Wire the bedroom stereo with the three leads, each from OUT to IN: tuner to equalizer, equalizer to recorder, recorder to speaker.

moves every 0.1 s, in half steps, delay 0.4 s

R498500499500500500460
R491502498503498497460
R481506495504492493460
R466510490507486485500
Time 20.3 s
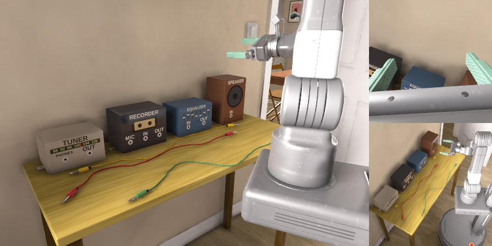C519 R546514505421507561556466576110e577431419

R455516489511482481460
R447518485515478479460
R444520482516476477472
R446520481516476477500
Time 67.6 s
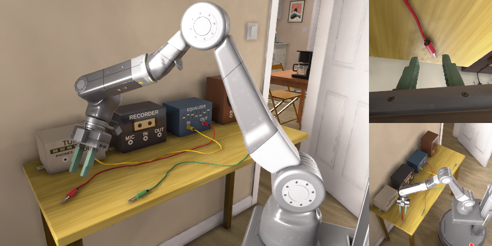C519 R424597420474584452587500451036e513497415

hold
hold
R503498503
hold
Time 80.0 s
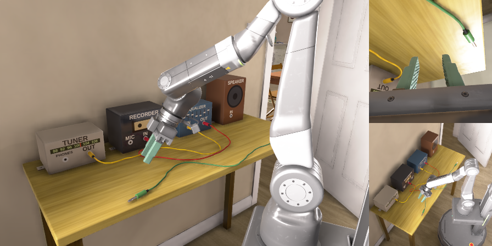C519 R471591434450585484530500405036e559480404

R507522457500482500500
R505512478500490500500
R502504494
hold
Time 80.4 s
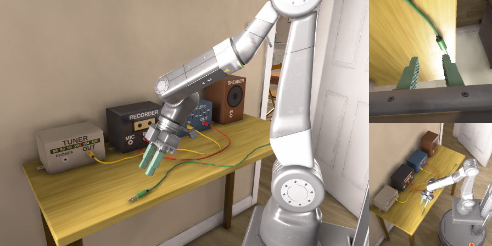C519 R473595421456585472554500416036e558480404

hold
hold
hold
R500500500
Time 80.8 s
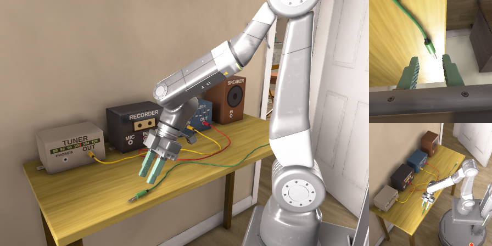C519 R474598417458586469559500419036e556480404

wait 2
R495512496
R489524491500498500500
R486536489500496500500
R485538490
R491534492
R495524496
R500512497
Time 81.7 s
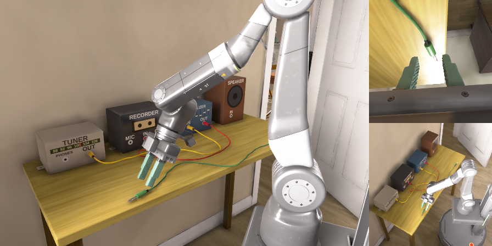C519 R472601416458586469560500420036e552481405

hold
hold
R502498501500500500464
hold
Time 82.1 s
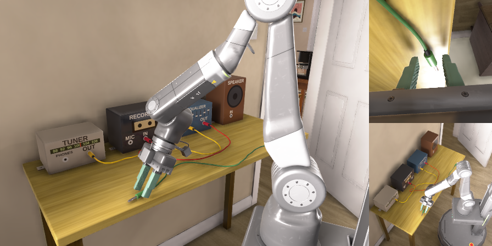C519 R470608415459586469561500420036e544482407

hold
hold
hold
hold
hold
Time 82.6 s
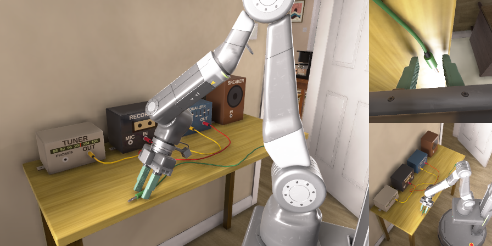C519 R470608415459586469561500420036e544483407

hold
R502480504
R504460514500504500500
R508442538500516500500
R511434561500526500500
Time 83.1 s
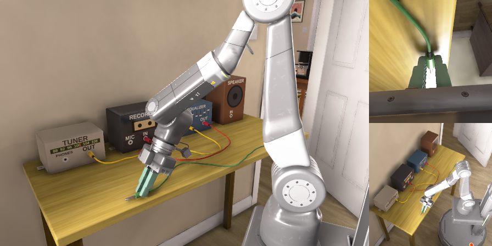C519 R470608415459585469560500420013e544483407

R515442572500534500500
R515460570500536500500
R513478563500536500500
R511490559500536500500
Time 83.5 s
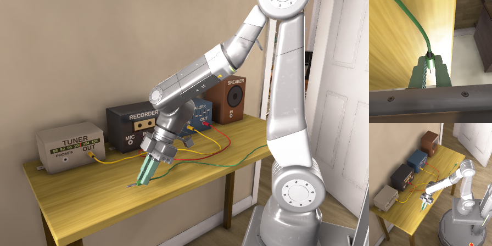C519 R471599420456585472554500416013e551481405

R512498557502538501500
R514500556502538501500
R512500554500536500500
R512500554501536498500
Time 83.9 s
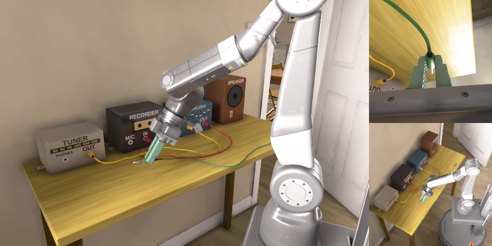C519 R474591435450585484530499405013e560480404

R514500556501538498500
R514500556500538500500
R514500556500536500500
R514500556500536500500
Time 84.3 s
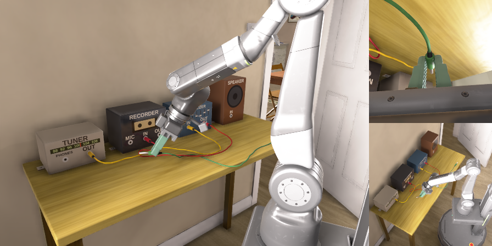C519 R477591447448585498503500400013e562479404

R515500554502536501500
R515500554503538500500
R515498554501538498500
R514500556500536500500
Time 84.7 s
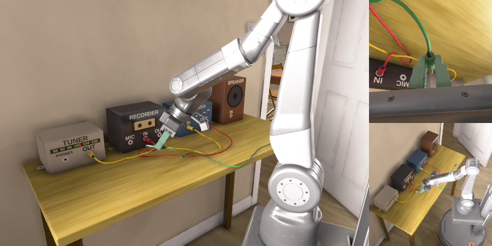C519 R479591459450585512475499403013e561480405

R514506558500536500500
R514512561500538500500
R512524567500538500500
R510532573502534501500
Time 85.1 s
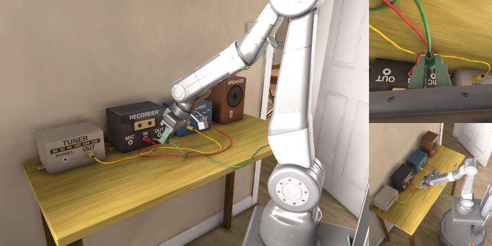C519 R483591471455585526450500414013e559480406

R506532562502528501500
R504526545500520500500
R502514523
hold
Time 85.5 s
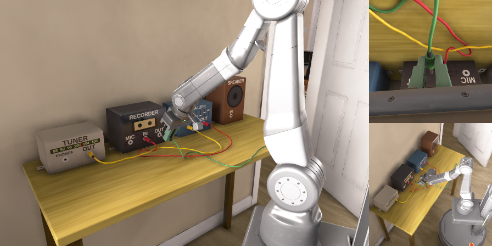C519 R485595485464586537428500430013e552481412

hold
hold
hold
hold
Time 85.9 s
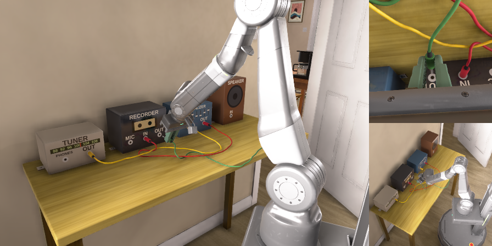C519 R486600493468586541421499439013e545484419

R501498498
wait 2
R496498507
R489500517502498501500
R486500520
R487498518
R490498515
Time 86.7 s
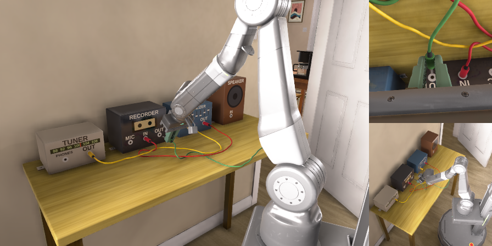C519 R486600493468586541421500439013e545484419

R490498515
R487498515
R486498517
R486498520
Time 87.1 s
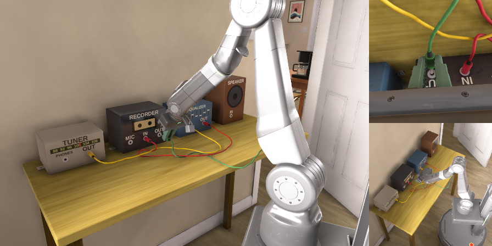C519 R483600497467585541421500438013e542485422

R482498524
R480498527
R477498528
R472498534
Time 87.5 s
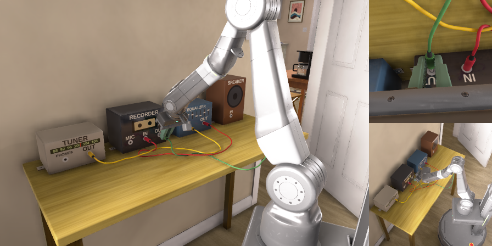C519 R481600500468586540421500439013e540486424

R476500532
R481498526
R481498523
R491498511
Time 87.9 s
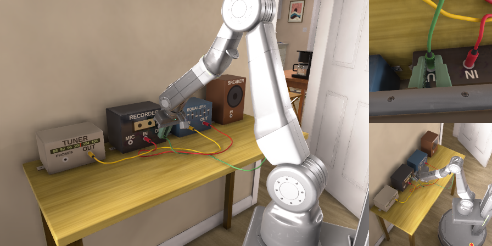C519 R478600504469586540421500439013e538488426

R501498498
R504498495
hold
hold
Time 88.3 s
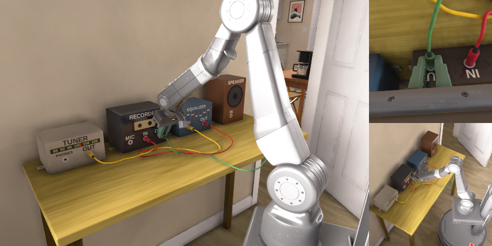C519 R478600504469587539421500439012e537488427

hold
hold
hold
hold
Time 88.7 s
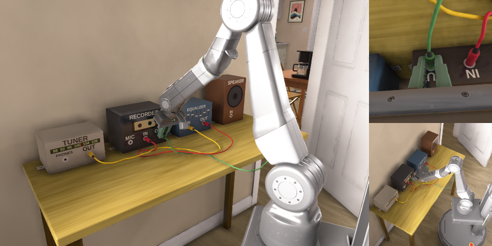C519 R478600504468586540421499439012e538488426

R497498503
R495498506503500500518
hold
R499498502502498501500
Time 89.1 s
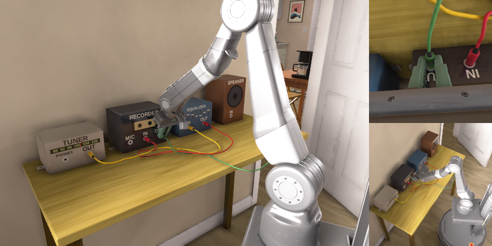C519 R478600504468586540421499439012e538488426

hold
hold
hold
hold
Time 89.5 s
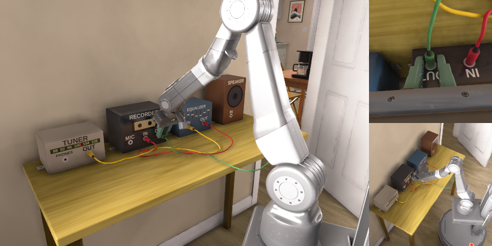C519 R477600504468585541421500438030e538488426

hold
R509482495500502500506
R522466492500504500500
R555462493500512500500
R585468498500520500500
R601476503502526501500
